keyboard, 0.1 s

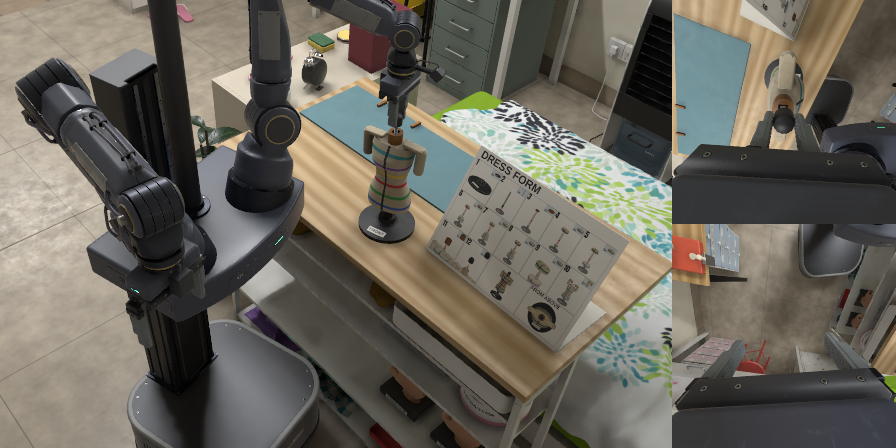R -232 887 744, 0 100 0, 55 0 83, 110. L 169 978 1427, 0 100 0, -55 0 -83, 29. Base. Camera 1320, 2 68 73, 100 -3 0

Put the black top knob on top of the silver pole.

L> d1 f2 w1 x29
